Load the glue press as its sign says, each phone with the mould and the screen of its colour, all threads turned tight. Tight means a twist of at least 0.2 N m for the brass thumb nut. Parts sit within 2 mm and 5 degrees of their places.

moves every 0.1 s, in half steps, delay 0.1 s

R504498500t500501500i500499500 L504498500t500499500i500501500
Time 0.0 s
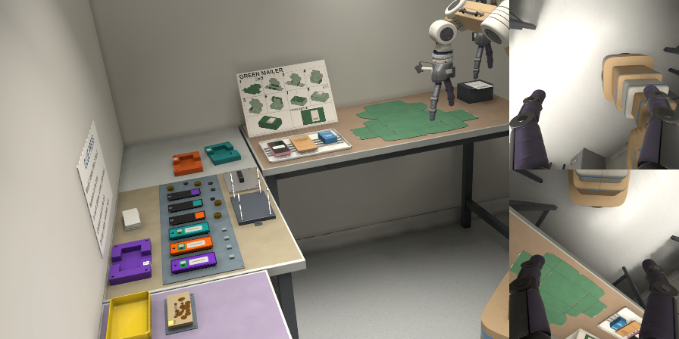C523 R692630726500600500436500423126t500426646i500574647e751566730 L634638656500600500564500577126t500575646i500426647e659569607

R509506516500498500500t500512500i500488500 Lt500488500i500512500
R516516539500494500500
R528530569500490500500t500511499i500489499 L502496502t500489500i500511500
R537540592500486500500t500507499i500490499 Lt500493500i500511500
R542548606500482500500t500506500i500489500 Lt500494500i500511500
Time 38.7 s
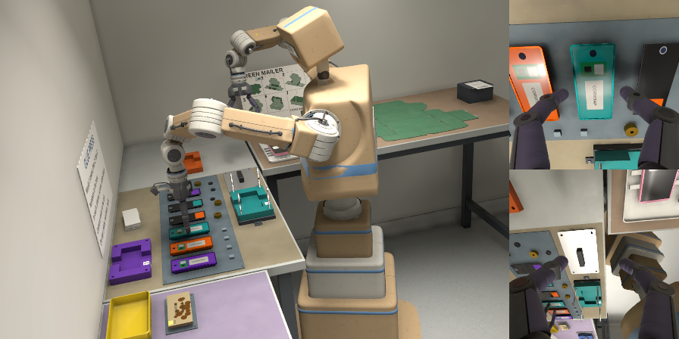C523 R475657744501597476600500505068t500457646i500542647e527585778 L427693619500600500482500598068t500543646i500458647e463601582

L506526500
L502516500
hold
hold
hold
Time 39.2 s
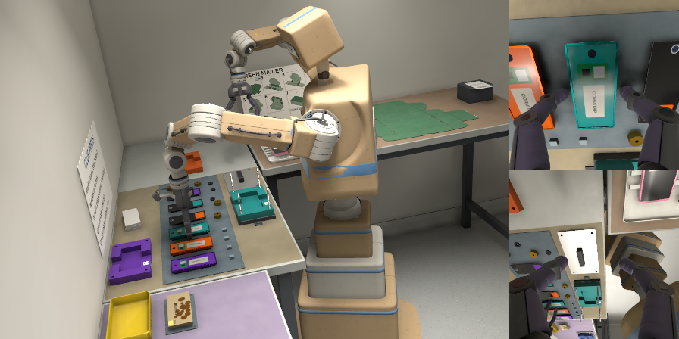C523 R475657744501597476600500505068t500457646i500542647e527585778 L428698619500600500483500598068t500543646i500458647e461604582

L502498498t500495500i500505500
hold
Lt500495500i500505500
Lt500495500i500505500
Lt500495500i500505500
Lt500500499i500501500
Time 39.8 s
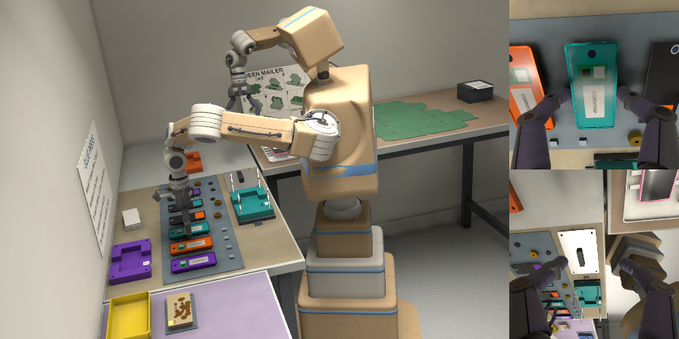C523 R475657744501597476600500505068t500457646i500542647e527585778 L428698619500600500483500598056t500536646i500463647e461604582

Lt500497499i500506499
Lt500494499i500511498
Lt500490499i500514497
hold
L502494498t500490498i500514497
L502488498
L508474504500494500500
L521456511500484500500
L541444524500464500500
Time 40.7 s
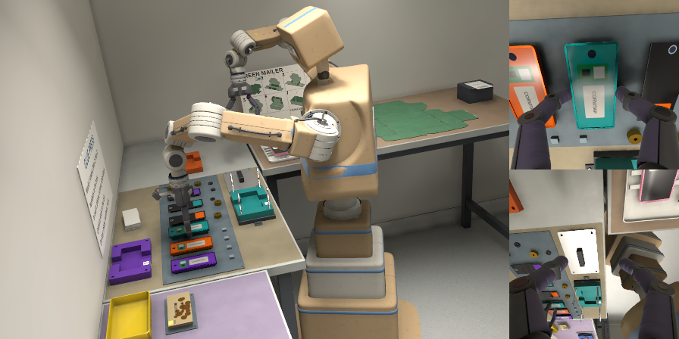C523 R475657744501597476600500505068t500457646i500542647e527585778 L429695620500600500480500598054t500535646i500465646e462601582

L568438542500440500500
L587438555500422500500e511470515
L597442561500412498500e515460527
L602444565500408498500e522450539
L606444566500404498500e522454545
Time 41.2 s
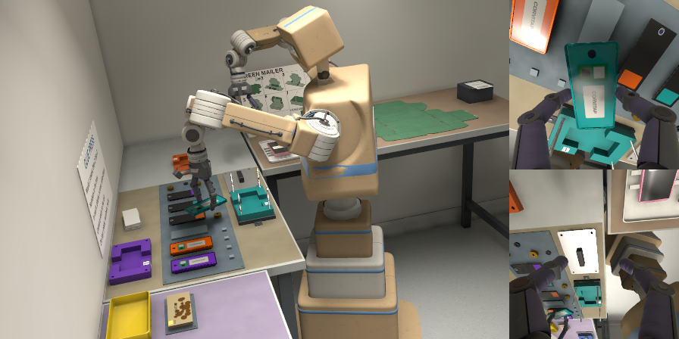C523 R475657744501597476600500505068t500457646i500542647e527585778 L448680633499600500427500568054t500535646i500465646e467591585

L606448568500404498500e525458551
L606456568502404498500e525466555
L591490557502418498500e511492555
L570542542502436498500e489528555
L541576524502462496500e476550545
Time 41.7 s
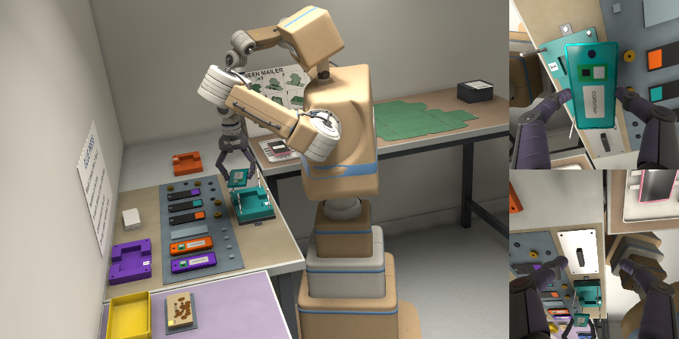C523 R475657744501597476600500505068t500457646i500542647e527585778 L473672649499600500400499494054t500535646i500465646e470586599

L521580509
L506564502502496500500
L504546498
L504526498500500500500
L502508498
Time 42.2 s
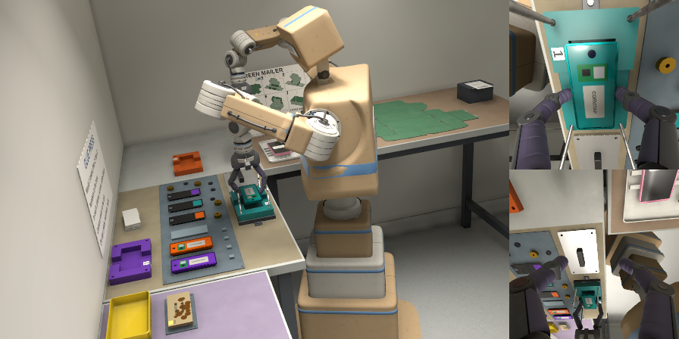C523 R475657744501597476600500505068t500457646i500542647e527585778 L477689652500600500402500482054t500535646i500465646e466595604

hold
hold
hold
hold
L502502496
L500506494
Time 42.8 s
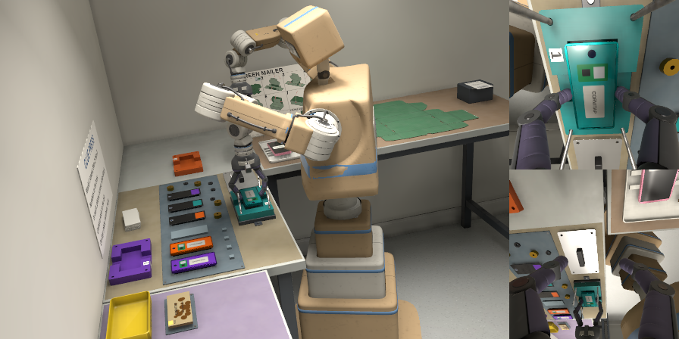C523 R475657744501597476600500505068t500457646i500542647e527585778 L477691651500600500402500483054t500535646i500465646e466597604

L500504494
hold
hold
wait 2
L502502498
L504506498
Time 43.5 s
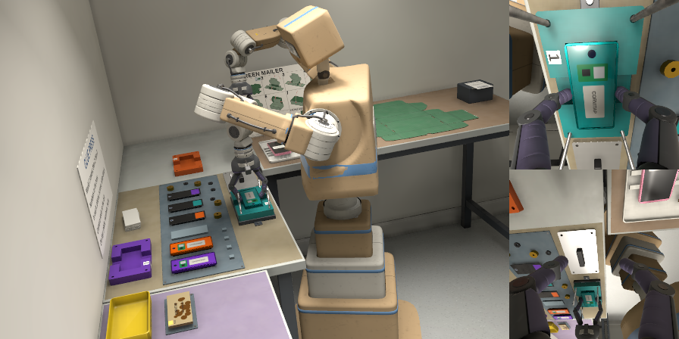C523 R475657744501597476600500505068t500457646i500542647e527585778 L476692651500600500402500483054t500535646i500465646e465597604

L504510498
L502512498
L502510498
L502508498
L502504498
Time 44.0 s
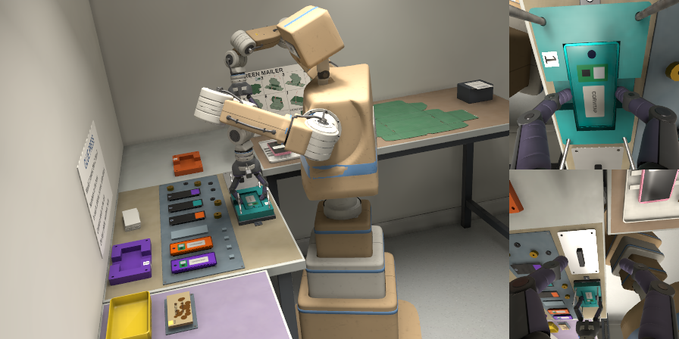C523 R475657744501597476600500505068t500457646i500542647e527585778 L477695651500600500402500483054t500535646i500465646e465600605

hold
hold
hold
hold
Lt500495499i500507499
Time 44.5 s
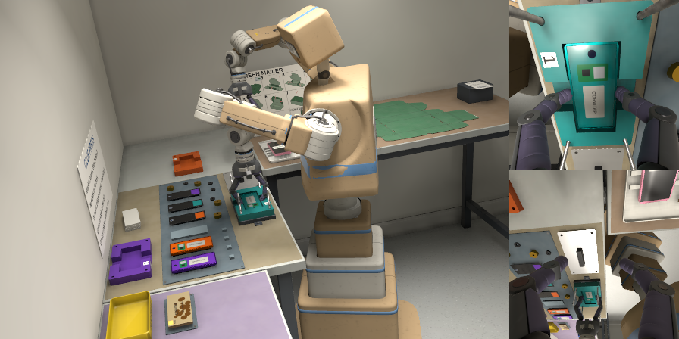C523 R475657744501597476600500505068t500457646i500542647e527585778 L477695651500600500402500483054t500535646i500465646e465600605

Lt500499500i500501500
L502496498t500502500i500498500
L502494498t500504500i500496500
Lt500506500i500494500
hold
